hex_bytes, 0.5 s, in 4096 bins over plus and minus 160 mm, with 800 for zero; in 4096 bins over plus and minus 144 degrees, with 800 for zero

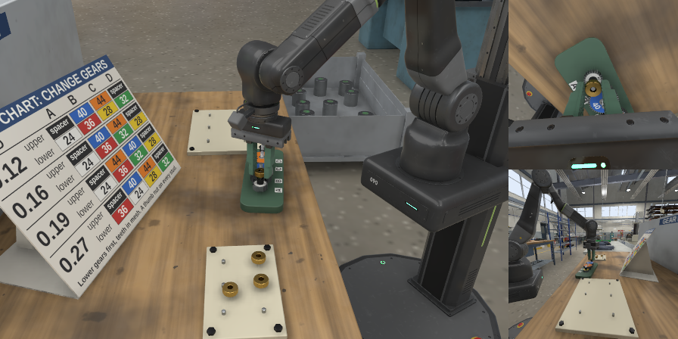R 15 462 790, 0 100 0, -90 0 43, 24. Camera 529, 0 50 86, 100 0 0

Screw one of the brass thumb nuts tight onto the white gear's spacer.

8037FA80480080091CA5C
